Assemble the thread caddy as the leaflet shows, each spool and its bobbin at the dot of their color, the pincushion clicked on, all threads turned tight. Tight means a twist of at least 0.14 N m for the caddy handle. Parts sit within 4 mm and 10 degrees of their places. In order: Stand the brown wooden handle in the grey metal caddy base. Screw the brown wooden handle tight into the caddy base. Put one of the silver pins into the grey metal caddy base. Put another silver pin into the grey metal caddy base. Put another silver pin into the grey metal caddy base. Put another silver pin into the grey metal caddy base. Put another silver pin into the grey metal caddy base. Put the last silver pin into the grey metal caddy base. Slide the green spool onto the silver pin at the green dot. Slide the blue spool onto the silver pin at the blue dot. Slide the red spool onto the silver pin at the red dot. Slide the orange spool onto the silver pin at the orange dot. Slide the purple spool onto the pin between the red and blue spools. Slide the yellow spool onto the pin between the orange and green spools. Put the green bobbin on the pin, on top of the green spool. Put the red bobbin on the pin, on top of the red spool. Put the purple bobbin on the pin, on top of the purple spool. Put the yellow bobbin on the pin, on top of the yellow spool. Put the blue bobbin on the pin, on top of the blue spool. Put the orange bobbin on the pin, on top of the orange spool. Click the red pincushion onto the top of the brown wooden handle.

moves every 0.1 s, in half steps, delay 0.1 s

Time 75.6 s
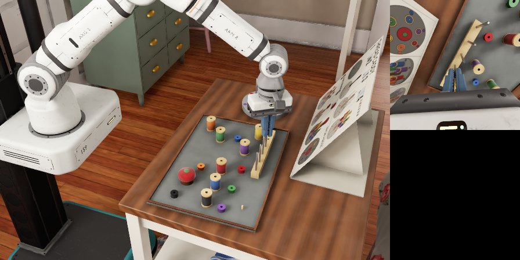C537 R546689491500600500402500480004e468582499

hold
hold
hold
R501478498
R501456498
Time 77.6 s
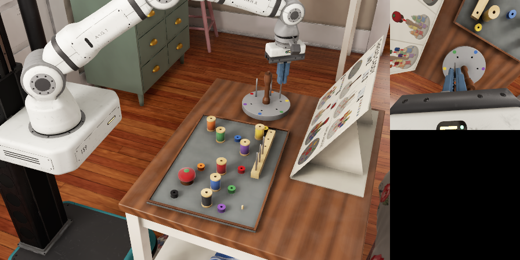C537 R564678546500600500402500480003e476594525

R513534531
R506522511
R503510503
hold
hold
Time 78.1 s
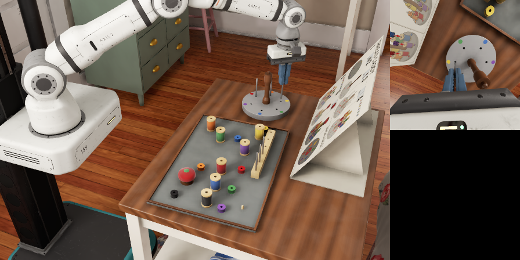C537 R567683553500600500402500480003e479602530

hold
R502508496
R500514496
R499520497
R499520497
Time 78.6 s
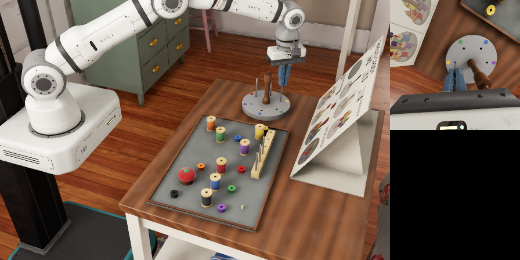C537 R566684553500600500402500480003e479602530

R501522498
R502522496
R501516498
hold
hold
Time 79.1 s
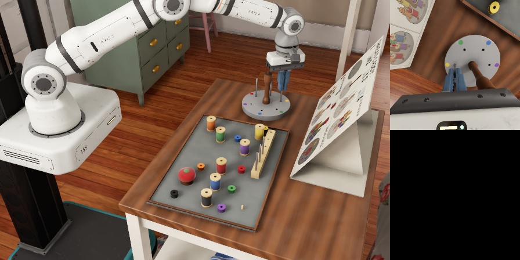C537 R566689553500600500402500480003e480604530

hold
R501502498500500500513
hold
hold
hold
